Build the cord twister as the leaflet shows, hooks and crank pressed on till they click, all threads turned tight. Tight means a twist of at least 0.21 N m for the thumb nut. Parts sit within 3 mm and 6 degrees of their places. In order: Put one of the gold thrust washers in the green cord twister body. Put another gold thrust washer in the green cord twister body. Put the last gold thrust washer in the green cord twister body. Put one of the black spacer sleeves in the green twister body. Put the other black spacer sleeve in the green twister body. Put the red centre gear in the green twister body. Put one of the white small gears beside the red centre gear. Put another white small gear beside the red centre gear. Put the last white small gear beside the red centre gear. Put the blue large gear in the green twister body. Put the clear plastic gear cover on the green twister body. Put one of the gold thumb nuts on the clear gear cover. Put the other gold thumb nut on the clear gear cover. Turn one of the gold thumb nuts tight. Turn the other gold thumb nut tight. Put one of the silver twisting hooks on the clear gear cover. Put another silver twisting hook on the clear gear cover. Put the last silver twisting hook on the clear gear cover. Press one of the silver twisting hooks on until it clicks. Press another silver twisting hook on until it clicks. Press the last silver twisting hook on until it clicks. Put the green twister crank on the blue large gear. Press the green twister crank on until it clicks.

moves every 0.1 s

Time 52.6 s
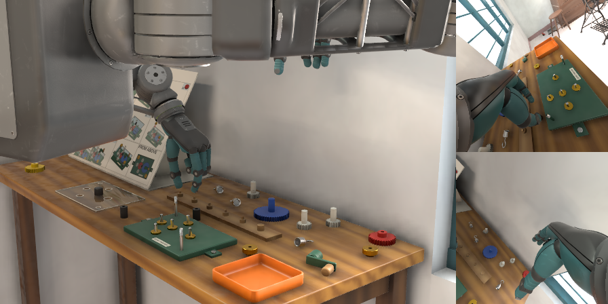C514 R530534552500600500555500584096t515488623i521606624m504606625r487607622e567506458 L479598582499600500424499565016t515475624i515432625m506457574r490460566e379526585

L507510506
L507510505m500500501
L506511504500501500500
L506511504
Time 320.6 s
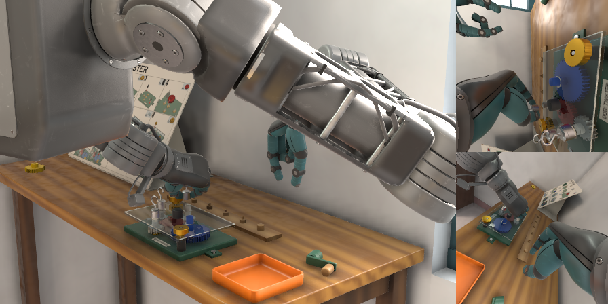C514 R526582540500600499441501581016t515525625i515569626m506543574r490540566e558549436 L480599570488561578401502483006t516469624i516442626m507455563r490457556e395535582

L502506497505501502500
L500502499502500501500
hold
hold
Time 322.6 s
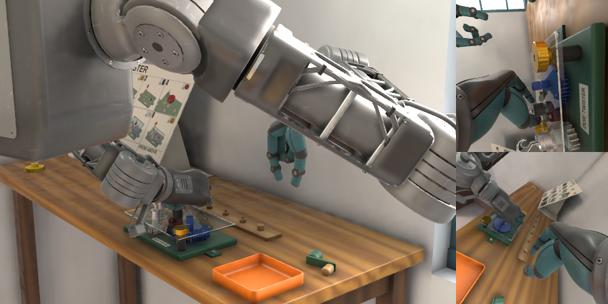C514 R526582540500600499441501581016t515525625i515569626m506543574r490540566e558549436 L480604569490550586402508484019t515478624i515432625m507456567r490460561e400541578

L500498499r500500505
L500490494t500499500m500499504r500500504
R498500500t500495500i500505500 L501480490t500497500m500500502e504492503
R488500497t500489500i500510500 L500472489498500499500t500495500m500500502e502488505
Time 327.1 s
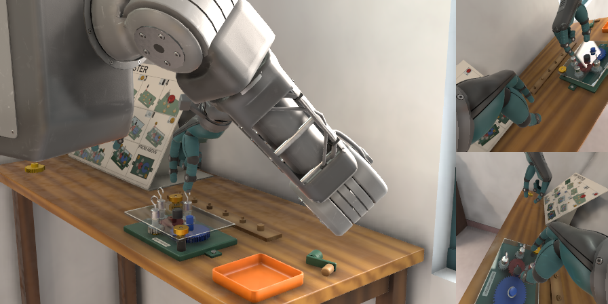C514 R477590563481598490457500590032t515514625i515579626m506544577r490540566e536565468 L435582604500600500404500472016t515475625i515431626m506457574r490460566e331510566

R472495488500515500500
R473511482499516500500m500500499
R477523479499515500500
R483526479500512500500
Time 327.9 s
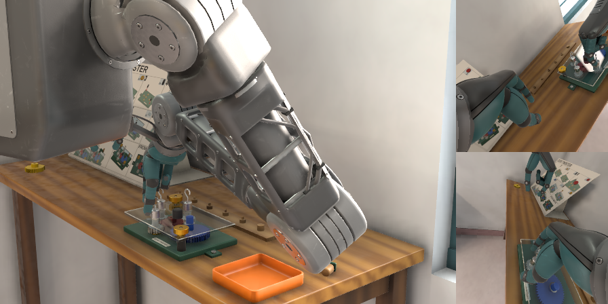C514 R463598552479598496484501599032t515514625i515579626m506544575r490540566e529574459 L434582604500600500404499472016t515475625i515431626m506457574r490460566e331510566

hold
R500505500e503499499
R500509499
R501511499
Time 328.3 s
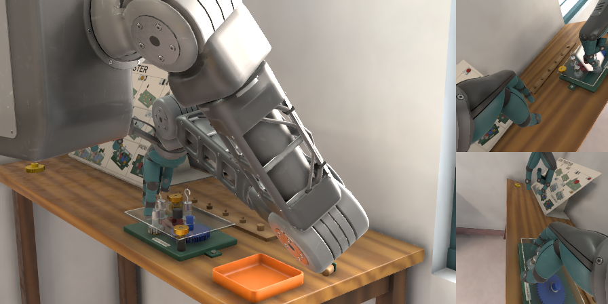C514 R463599552479598496484501599032t515514625i515579626m506544575r490540566e529574459 L434582604500600500404499472016t515475625i515431626m506457574r490460566e331510566

R500510500
R500510500
R500512499
R500515497
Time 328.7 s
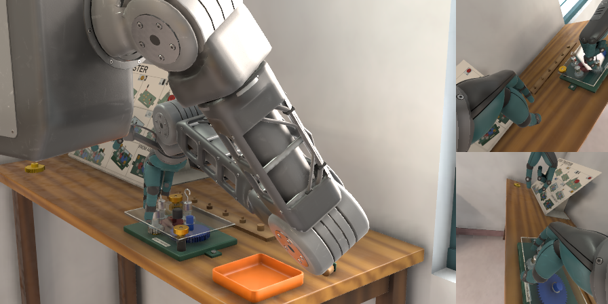C514 R463601553479598497484500599032t515514625i515579626m506543571r490540566e529574458 L434582604500600500404500472016t515475625i515431626m506457574r490460566e331510566

R500517497
hold
R501516495m499502506
R500516494497501500500m499502507
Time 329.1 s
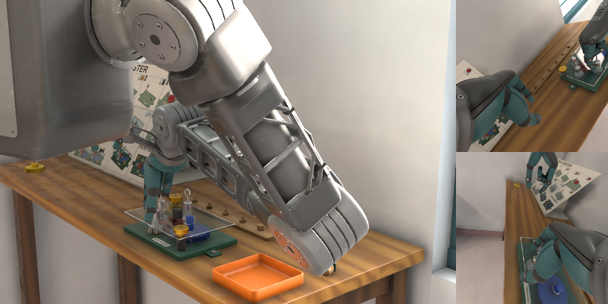C514 R463602553479598498484498599032t515514625i515579626m506543568r490540566e529574457 L435582604500600500404500472016t515475625i515431626m506457574r490460566e331510566

Rm499502508
hold
R500514495m500502509
R500504495m500501509
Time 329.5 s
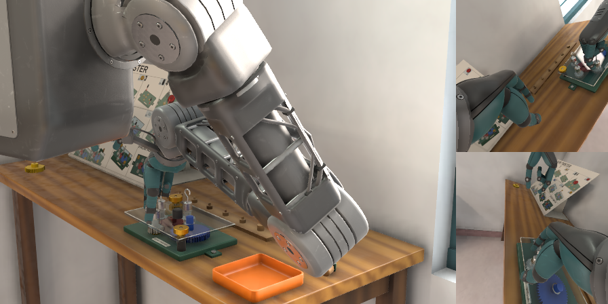C514 R463602553480598499485498599032t515514625i515579626m506544569r490540566e529574457 L435582604500600500404500472016t515475625i515431626m506457574r490460566e331510566

R500492495m500501509
R500479497m500501509
R500469502m501500505
R503471514499505501500m501500499
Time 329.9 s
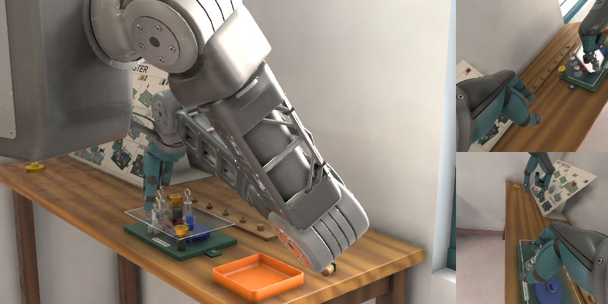C514 R463594552480598496485500599033t515514625i515579626m506544580r490540566e529573460 L434582603500600500404499472016t515475625i515431626m506457574r490460566e331510566

R505480525499511500500m500499495
R507487535500516500500
R507491538500518500500
R504498532500519500500m500500499
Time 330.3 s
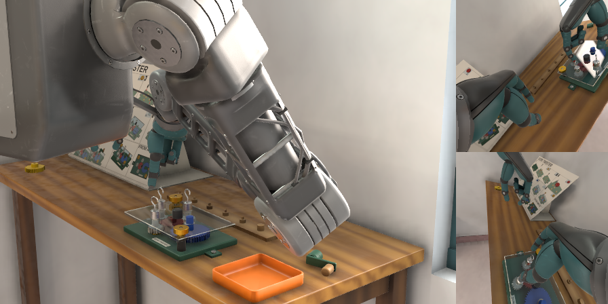C514 R466588565479598500504501600032t515514625i515579626m506543575r490540566e524572470 L434582604499600500404499472016t515475625i515431626m506457574r490460566e331510566

R501504523500519500500
R497510511500519500500e484504507
R495513503501519500500
R494516496501519499500
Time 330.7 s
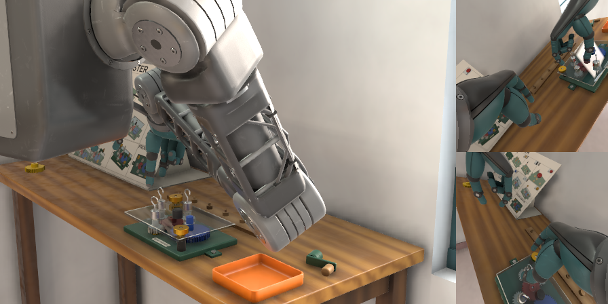C514 R465591571479598505531502595032t515514625i515579626m506544575r490540566e517573474 L434582604499600500404499472016t515475625i515431626m506457574r490460566e331510566

R492517493500518499500
R492516492500514500500
R494513493500510500500
R498508495
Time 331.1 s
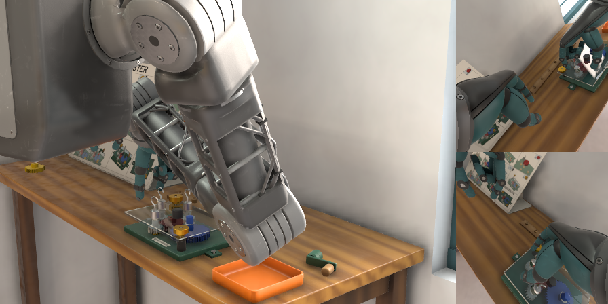C514 R462597568481598509550502587032t515514625i515579626m506544575r490540566e510577471 L434582603499600500404499472016t515475625i515431626m506457574r490460566e331510566

R499503498500502499500
hold
hold
R500505500
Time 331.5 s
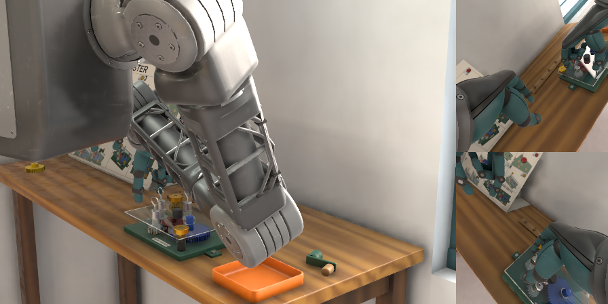C514 R462598568482598510552501586032t515514625i515579626m506544575r490540566e510577471 L434582604500600500404499472016t515475625i515431626m506457574r490460566e331510566

R499509500
R499511500
R499509500
R501509500
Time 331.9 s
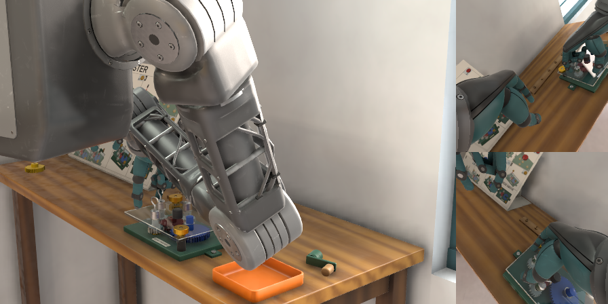C514 R462601568482598510551501586032t515514625i515579626m506543574r490540566e509578470 L434582603500600500404499472016t515475625i515431626m506457574r490460566e331510566

R501512499
R500515498
R499517497
R499517497498501501500
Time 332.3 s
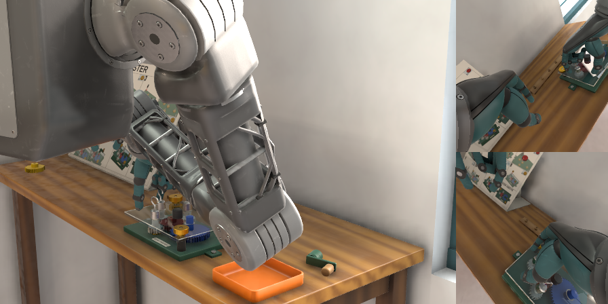C514 R462602569483598512551499586032t515514625i515579626m506543569r490540566e509578470 L435582604500600500404500472016t515475625i515431626m506457574r490460566e331510566

hold
R499516495m500502507
hold
R499514495m500502508 L501500498
R499504495m500502509e503499500 L511502497500503500500
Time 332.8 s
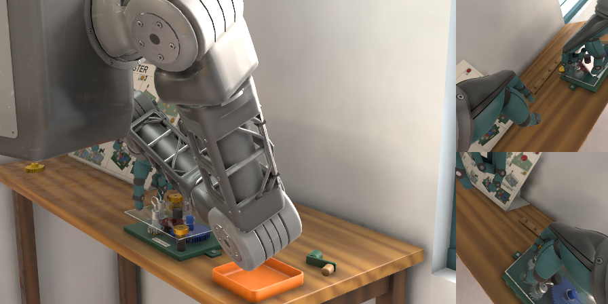C514 R462602569483598512552499585032t515514625i515579626m507543569r490540566e509578470 L435582604500600500404500472016t515475625i515431626m506457574r490460566e331510566

R499491495m500501508 L523503496500506500500e518498516
R501478497m499501508 L537504495500509500500
R503467499500498501500t500506500i500494500m499500502 L547504495500511500500
R512470494500493499500t500503500i500498500m500499498 L551506494500512500500
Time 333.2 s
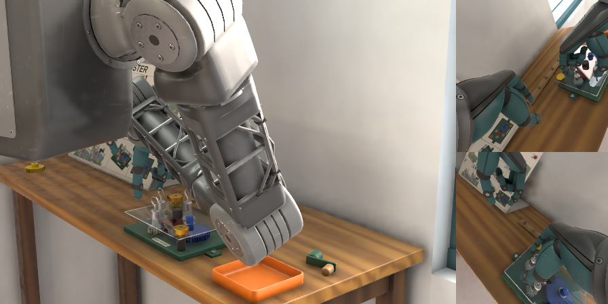C514 R462594568482598510552501586031t515515625i515578626m506544578r490540566e510577472 L448583602499600500401499483016t515475625i515431626m506457574r490460566e342510575

R521481487500487498500t501509499i501491499m500499496r500500499 L552507494500512500500
R530492481501483497500t500505500i500494500r500500501 L552507493500512500500e547503521
R533499480501481496500t500504500r500500501 L549506493501511500500
R534504480501481495500t499503500i499497500 L540504495501509499500
